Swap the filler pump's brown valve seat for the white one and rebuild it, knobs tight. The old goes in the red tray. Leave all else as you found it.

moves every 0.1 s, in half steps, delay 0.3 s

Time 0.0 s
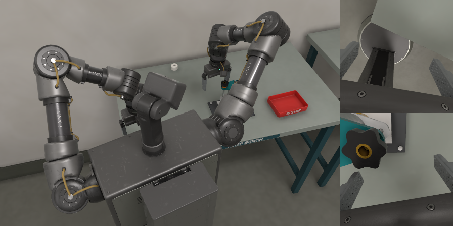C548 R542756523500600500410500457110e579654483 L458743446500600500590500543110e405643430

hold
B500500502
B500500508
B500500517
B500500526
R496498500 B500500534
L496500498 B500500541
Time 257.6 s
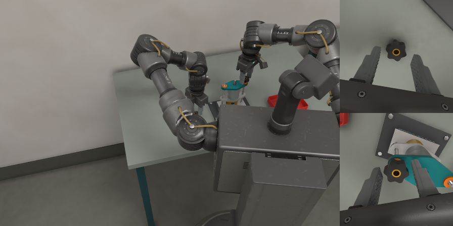C548 R575745519500600500447500415046e621659478 L518782506500600500563500422047e468681494

R501500498500380500500e495488493
R501500498500378500500e500494496
R500500500500378500500e502502501
R500500500500380500500e503500499
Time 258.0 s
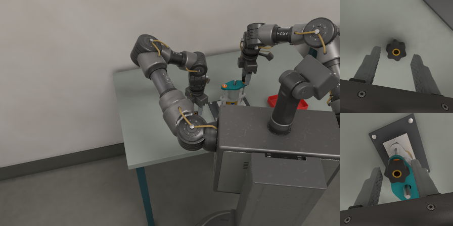C548 R575745519500600500528500404046e619654475 L518782506500600500563500422047e468681494

R500500500500378500500e502500501
R500498500500378500500e501498498
R500498500500376500500e499498497
R500500500500376500500e501498498
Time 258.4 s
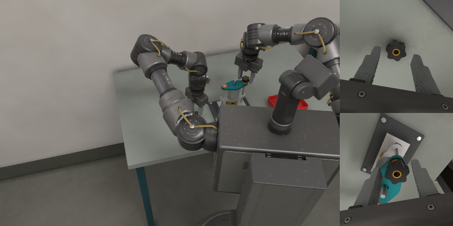C548 R575745519500600500590500457046e619654475 L518782506500600500563500422047e468681494

R500500500500380500500e502500501
R500500500500378500500e504502502
R500500500500378500500e501500498
R500500500500380500500e501498498
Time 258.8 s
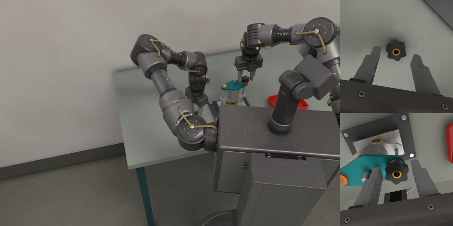C548 R575745519500600500596500529046e619654474 L518782506500600500563500422047e468681494

R500500500500378500500e501498498
R501500498500378500500e502500501
R503500499500378500500e502500501
R502498501500378500500e500500500
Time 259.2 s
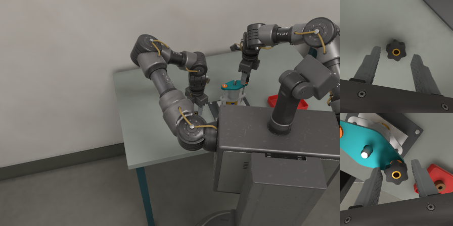C548 R575745519500600500542500591046e619654474 L518782506500600500563500422047e468681494

R500500500500378500500e500500500
R500500500500378500500e498500499
R500500500500386500500
R500500500500424500500
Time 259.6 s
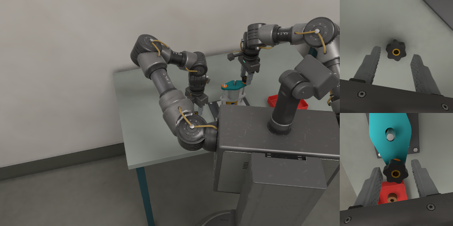C548 R575745519500600500450500587046e619654474 L519782506500600500563500422047e468681494

R501498498500468500477
hold
R500500500
hold
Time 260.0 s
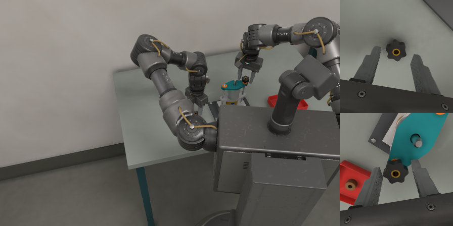C548 R575745519500600500412500548046e618652473 L518782506500600500563500422047e468681494

R500500500500508500500
R500500500500548500500
R500502500500590500500
R500502500500618500500
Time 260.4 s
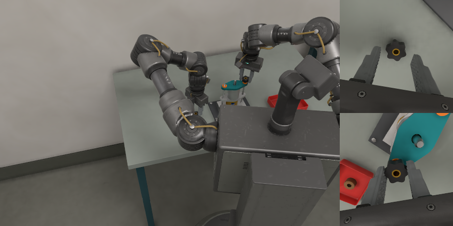C548 R575744519500600500413500549032e618652473 L519782506500600500563500422047e468681494

R500502500500622500500
R499502502500622500500
R499502502500624500500
R499502502500624500500
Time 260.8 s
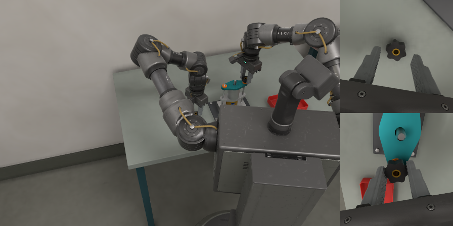C548 R575745519500600500465500594032e621656476 L519782506500600500563500422047e468681494

R499502502500624500500e507522513
R499502502500620500500e505514507
R499502502500622500500e501506503
R499502502500622500500e500500500
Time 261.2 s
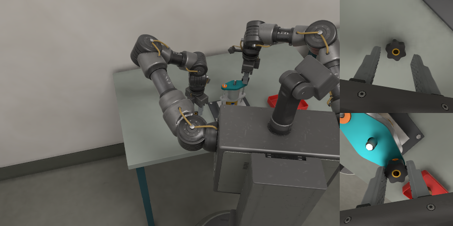C548 R575745519500600500538500592032e622661479 L519782506500600500563500422047e468681494

R499502502500624500500e500500500
R499502502500622500500e500500500
R499502502500622500500e498500499
R499502502500622500500e501498498
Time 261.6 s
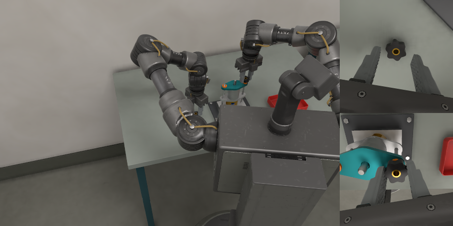C548 R575745519500600500597500523032e622662480 L518782506500600500563500422047e468681494

R499502502500624500500e500502500
R501502503500622500500e502502501
R501502503500620500500e500500500
R501502503500622500500e500500500
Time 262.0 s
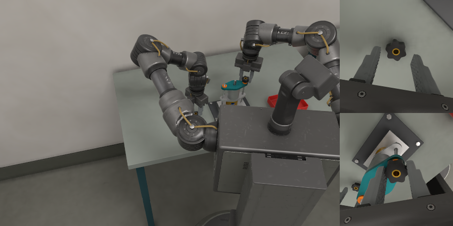C548 R575745519500600500581500441032e622662480 L518782506500600500563500422047e468681494

R501502503500624500500e502504501
R501502503500620500500e502502501
R502502501500622500500e500500500
R502502501500622500500e499502502
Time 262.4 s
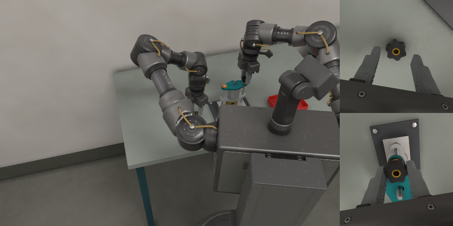C548 R575745519500600500521500402032e622662480 L518782506500600500563500422047e468681494

R500502500500624500500e499502502
R500502500500624500500e500500500
R500502500500616500500
R500502500500576500500
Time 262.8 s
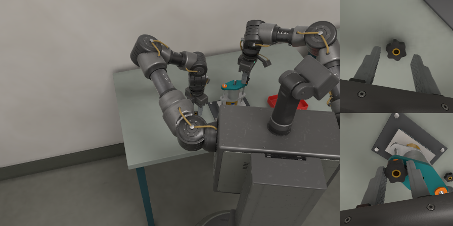C548 R575745519500600500433500426032e623662480 L518782506500600500563500422047e468681494

hold
R500502500500506500500
hold
hold
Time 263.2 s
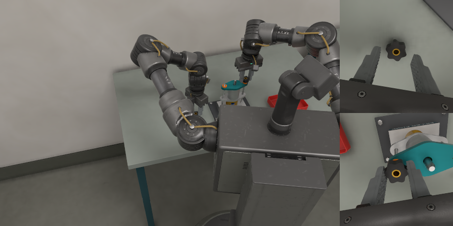C548 R575745519500600500404500472032e623664481 L519782506500600500563500422047e468681494

R500502500500498500514
hold
hold
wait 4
R500500500500500500500
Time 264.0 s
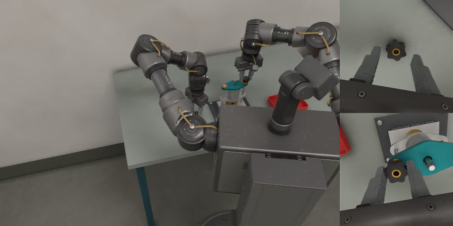C548 R575745519500600500404500472032e623664481 L518782506500600500563500422047e468681494

R500498500500474500500e497488494
R500498500500430500500
R501498498500394500500
R501500498500382500500e491472484
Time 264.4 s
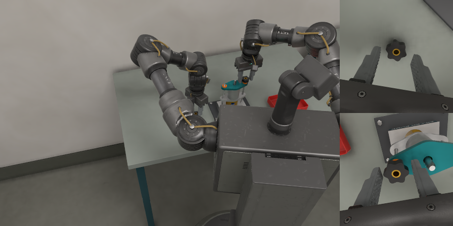C548 R575745519500600500406500467046e623663480 L518782506500600500563500422047e468681494

R500500500500378500500
R500500500500378500500
R500500500500380500500
R500500500500378500500
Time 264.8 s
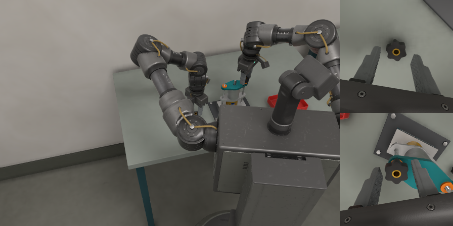C548 R575745519500600500447500415046e622660478 L518782506500600500563500422047e468681494

R501498498500380500500e495488493
R501498498500378500500e501494498
R500500500500378500500e504502502
R500500500500378500500e502502501
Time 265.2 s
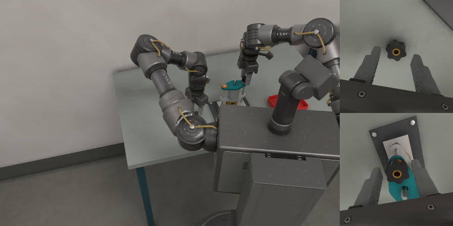C548 R575745519500600500538500407046e619654474 L518782506500600500563500422047e468681494

R500500500500378500500e503500499
R500498500500378500500e503498499
R500500500500378500500e500500500
R500500500500378500500e503500499
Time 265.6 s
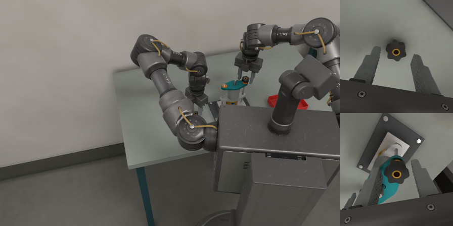C548 R575745519500600500590500457046e619655475 L519782506500600500563500422047e468681494

R500500500500378500500e501498498
R500500500500378500500e501498498
R500500500500376500500e500500500
R500500500500378500500e502502501
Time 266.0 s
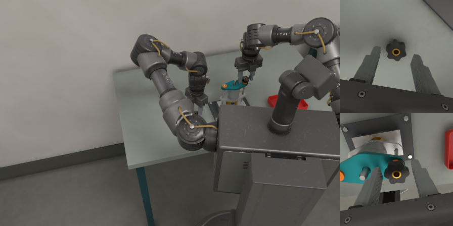C548 R575745519500600500588500548046e619654475 L518782506500600500563500422047e468681494

R500498500500378500500e502502501
R500500500500380500500
R500500500500378500500e499496497
R501500498500378500500e501502503
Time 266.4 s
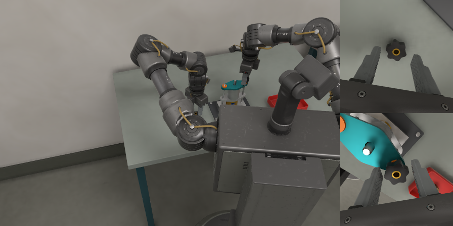C548 R575745519500600500531500595046e619654475 L518782506500600500563500422047e468681494

R501500498500378500500
R502500501500378500500
R500498500500402500500
R501498498498448499500
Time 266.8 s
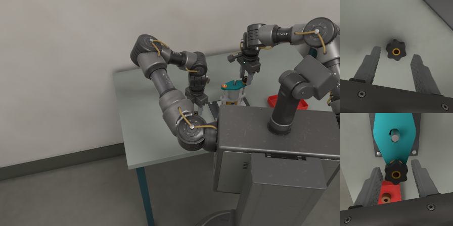C548 R575745519500600500450500587046e619654474 L518782506500600500563500422047e468681494

R501500498500484500477
hold
hold
hold
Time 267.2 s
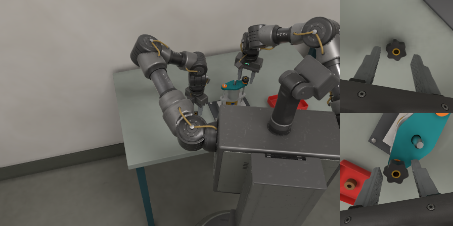C548 R575745519500600500412500548046e617651472 L518782506500600500563500422047e468681494

hold
hold
R500500500500526500500
R500500500500570500500
R500500500500606500500
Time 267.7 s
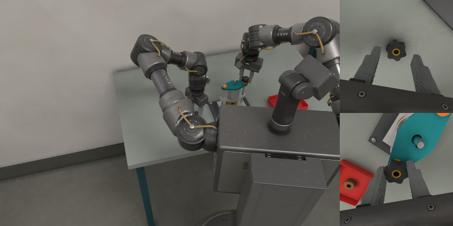C548 R575745519500600500412500548032e617651472 L518782506500600500563500422047e468681494

R499500502500620500500
R499500502500622500500
R499500502500622500500
R499500502500624500500
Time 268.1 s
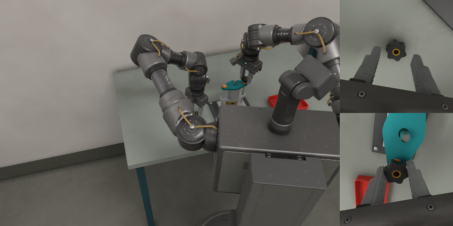C548 R575745519500600500456500590032e620655475 L519782506500600500563500422047e468681494

R499500502500620500500
R499500502500620500500
R499500502500622500500e506518510
R499500502500624500500e500508504
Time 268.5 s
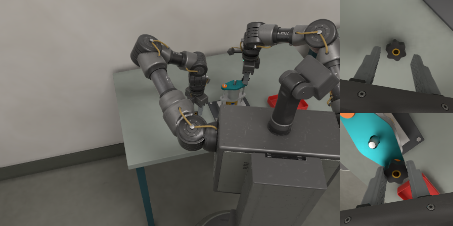C548 R575745519500600500538500592032e622660478 L519782506500600500563500422047e468681494

R499500502500622500500e499504502
R499500502500622500500e500502500
R499500502500620500500e500500500
R499500502500622500500e503500499
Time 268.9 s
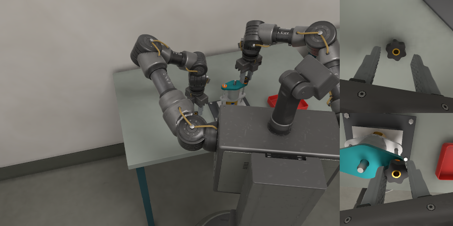C548 R575745519500600500591500542032e622662480 L518782506500600500563500422047e468681494

R499500502500622500500e500502500
R499500502500622500500e501498498
R499500502502624501500e501496498
R499500502500622500500e501498498
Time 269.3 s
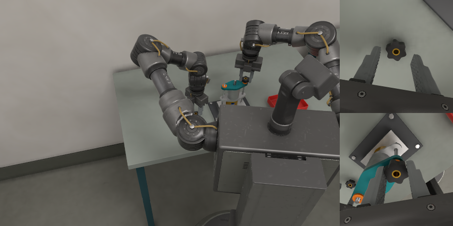C548 R575745519500600500592500461032e622663480 L518782506500600500563500422047e468681494

R499500502500622500500e500502500
R499500502500620500500e501498498
R499500502500622500500e500500500
R500500500500622500500e502502501
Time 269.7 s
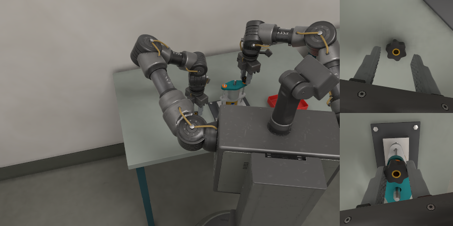C548 R575745519500600500531500405032e622662480 L518782506500600500563500422047e468681494

R500500500500622500500e502500501
R500500500500620500500e500498500
R500500500500624500500e499502502
R500500500500598500500
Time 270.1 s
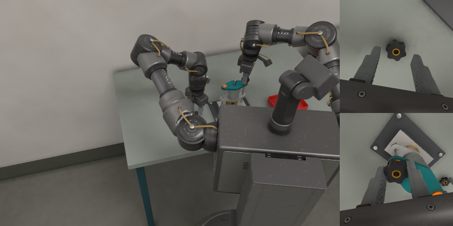C548 R575745519500600500441500419032e623663480 L518782506500600500563500422047e468681494

R500500500500552500500
hold
hold
hold
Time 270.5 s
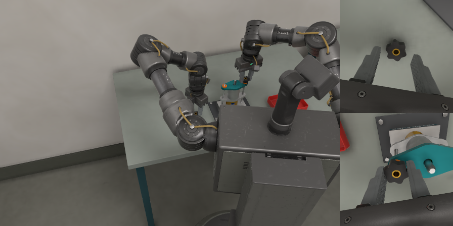C548 R575745519500600500405500469032e623663480 L519782506500600500563500422047e468681494

R500500500500500500514 L500512500
L500526500
L498536499e502534508
R500500500500492500500 L500534500e496542507
R500500500500456500500 L500520500e494532503
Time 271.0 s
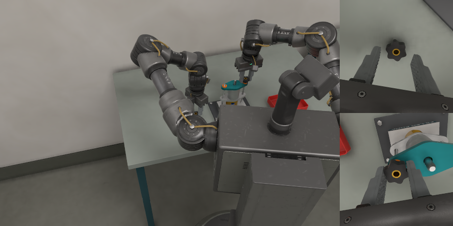C548 R575745519500600500404500472040e623664481 L518784506500600500563500422047e468683495

R500500500500416500500 L498508499500500500475
R501498498500392500500
R501498498500388500500e489472483
R500500500500388500500
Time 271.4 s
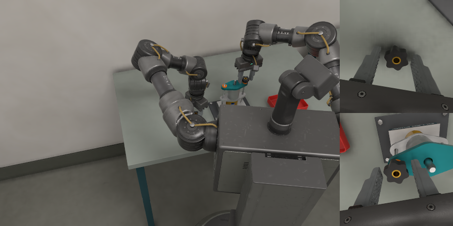C548 R575745519500600500411500454046e623662480 L518789506500600500563500422047e467688495

R500500500500386500500
R500500500500388500500
R501498498502386501500 L502496501
R501498498502388501500e496486491 L503484499
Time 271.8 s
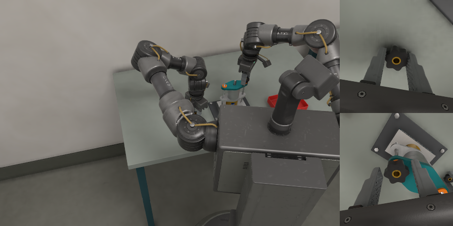C548 R575745519500600500469500405046e620657477 L518789506500600500563500422031e467689495

R501500498500386500500e499496497 L501470498
R500500500500386500500e499502502 L500464500
R500500500500386500500e502500501 L500464500
R499500502500388500500e498500499 L500478500
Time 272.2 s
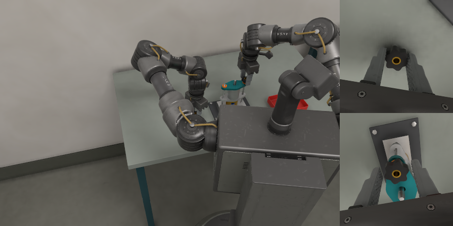C548 R575745519500600500536500407046e619654475 L518788506500600500563500422031e467688495

R502500501500388500500e498498499
R500498500500388500500e503500499
R500498500500394500500
R500500500500430500500e503500499
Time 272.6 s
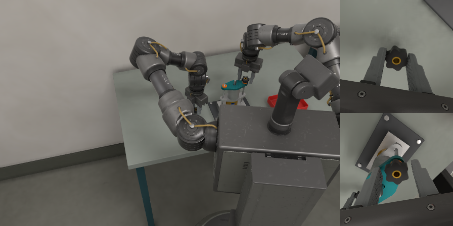C548 R575745519500600500592500460046e619655475 L518782506500600500563500422031e466683494

R501500498500472500478
hold
R502500501
hold
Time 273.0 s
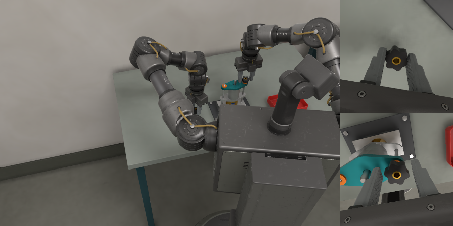C548 R575745519500600500596500528046e619654475 L518782506500600500563500422031e466683494

hold
hold
R500498500502508501500
R500500500502548501500
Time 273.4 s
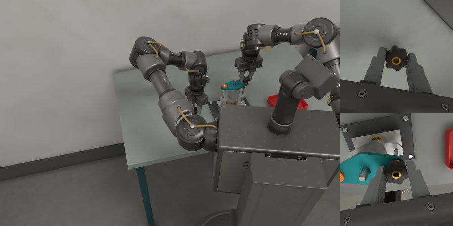C548 R575745519500600500596500528032e619655475 L518782506500600500563500422031e466683494

R500500500500594500500
R500500500500620500500
R500500500500626500500
R500500500500626500500
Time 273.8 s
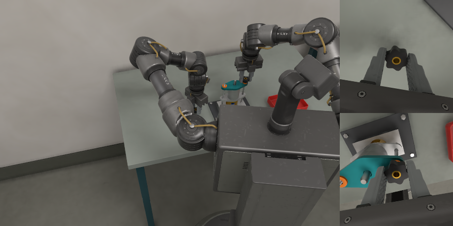C548 R575745519500600500600500508032e620655475 L518782506500600500563500422031e466683494

R500500500500628500500e507524513
R500500500500626500500e503512506
R499500502500626500500e499502502
R499500502500626500500e499502502
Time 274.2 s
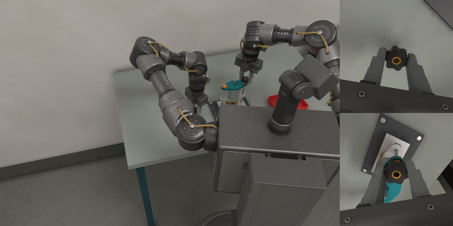C548 R575745519500600500562500422032e623662480 L518782506500600500563500422031e466683494

R499500502500624500500e498500499
R499500502500624500500e498498499
R499500502500628500500e496498498
R499500502500626500500e499504502
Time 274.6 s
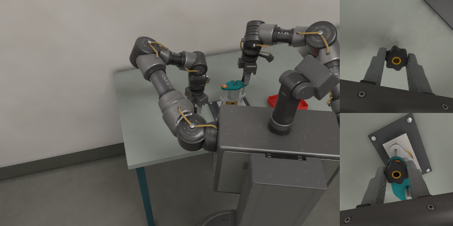C548 R575745519500600500481500402032e623663480 L518782506500600500563500422031e466683494

R499500502500618500500e497502501
R499500502500578500500
R499500502500534500500
hold
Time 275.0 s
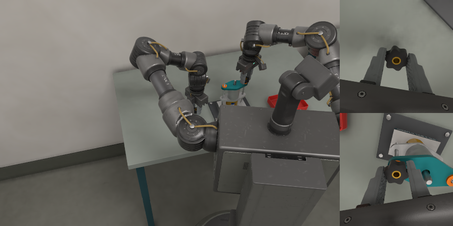C548 R575746519500600500413500450032e623663480 L518782506500600500563500422031e466683494

hold
hold
R499500502500498500514
hold
hold
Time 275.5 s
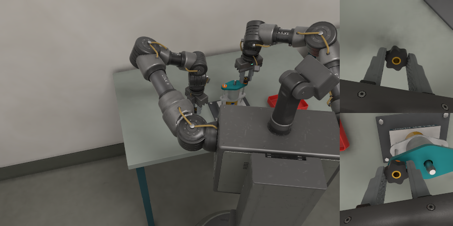C548 R575746519500600500407500464032e623663480 L518782506500600500563500422031e466683494

L500498500
R501498498
hold
R501496498 L500498500
